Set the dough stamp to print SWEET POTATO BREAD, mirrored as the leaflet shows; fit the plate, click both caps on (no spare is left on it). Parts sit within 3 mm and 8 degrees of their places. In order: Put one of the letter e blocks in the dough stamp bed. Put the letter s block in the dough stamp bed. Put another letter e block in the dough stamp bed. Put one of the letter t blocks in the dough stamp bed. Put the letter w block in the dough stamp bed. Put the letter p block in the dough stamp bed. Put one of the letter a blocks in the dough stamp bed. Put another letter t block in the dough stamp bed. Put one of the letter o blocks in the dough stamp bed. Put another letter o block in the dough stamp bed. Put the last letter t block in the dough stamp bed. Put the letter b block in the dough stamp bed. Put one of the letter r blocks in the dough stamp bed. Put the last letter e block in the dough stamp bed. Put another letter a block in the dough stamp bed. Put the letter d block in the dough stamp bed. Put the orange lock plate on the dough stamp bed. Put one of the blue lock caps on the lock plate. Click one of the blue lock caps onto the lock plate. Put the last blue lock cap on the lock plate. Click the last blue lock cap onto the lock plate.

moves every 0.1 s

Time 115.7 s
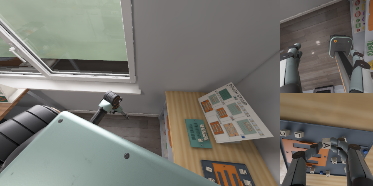C554 R673686194500600500512500401018t500483645i512518646m488517646e622570173 L460672323500600500592500460126t500575645i512426647m488426647e419625257

R492499553500481499500
R487499552500481499500i500495498m500495498
R481499551501481500500t500506497
R475499547501481500500t500506498m500496499
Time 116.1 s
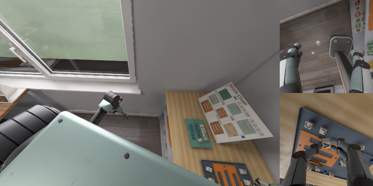C554 R668686217500600500539500408018t500483645i512517646m488517646e620580175 L460672323500600500592500460126t500575645i512426647m488426647e419625257

R470499544500480500500
R465499542500479500500t500508497i500494498m500495498
R463499541501480500500t500509497m500494498
R462498540501480500500i500493498m500493498
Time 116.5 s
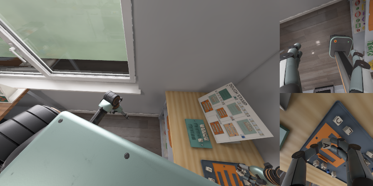C554 R655686235500600500564500423018t500483645i512517646m488517646e616590177 L460672323500600500592500460126t500575645i512426647m488426647e419625257

R463499541500480500500
R466499541500480500500
R467499544500481500500
R469499546500481500500
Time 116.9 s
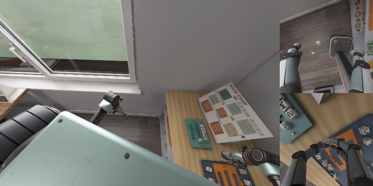C554 R641686253500600500584500445017t500483645i512517646m488517646e607606185 L460672323500600500592500460126t500575645i512426647m488426647e419625257

R472499547500482500500
R475499549500482500500
R477499549500483500500t500507497i500494498m500494498
R479500550500484500500
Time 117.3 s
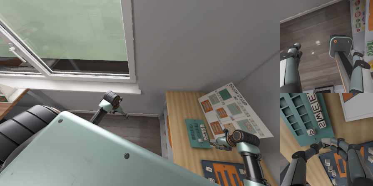C554 R630686274500600500595500468017t500483645i512517646m488517646e595619203 L460672323500600500592500460126t500575645i512426647m488426647e419625256

R482501549500485499500
R484502544501487499500
R486504537501490500500t500509497i500493498m500493498
R489506529500493500500
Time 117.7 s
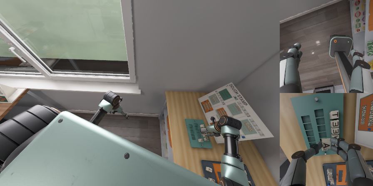C554 R624688293500600500599500487017t500483645i512517646m488517646e587624222 L460672323500600500592500460126t500575645i512426647m488426647e419625256

R492508521500495500500i500492498
R495509513501496500500
R497508506
hold
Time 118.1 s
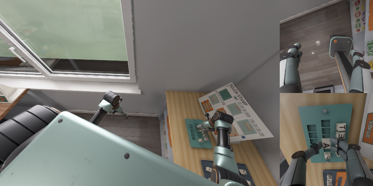C554 R622692299500600500600501493017t500483645i512517647m488517646e584623230 L460672323500600500592500460126t500575645i512426647m488426647e419625256

R500500499
Rt500508498i500494498m500494498
Rt500507498
hold
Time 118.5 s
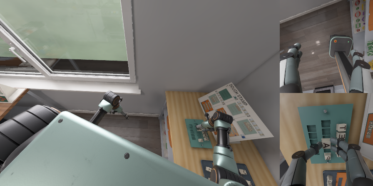C554 R622692300500600501600500493018t500482645i512517647m488517646e584623230 L460672323500600500592500460126t500575645i512426647m488426647e419625256

Ri500495498m500495499
R500499498t500506498m500496499
Ri500496498
R500500498t500505498
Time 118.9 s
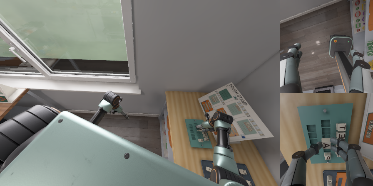C554 R622692299500600501600500493018t500482645i512517646m488517646e584624229 L460672323500600500592500460126t500575645i512426647m488426647e419625256

hold
R500499499
Rt500507498i500495499m500495498
R500502500499499499500i500494499m500494498
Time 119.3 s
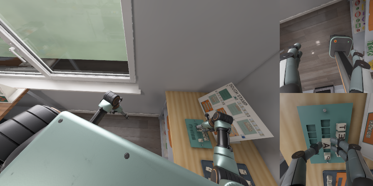C554 R622692299500600501600500493018t500482645i512518646m488517646e584623229 L460672323500600500592500460126t500575645i512426647m488426647e419625256

R499507500498498499500t500508498
R498511500498497499500i500494498
R499512500499498499500t500507498m500495498
R500512500500499499500t500505498i500495498
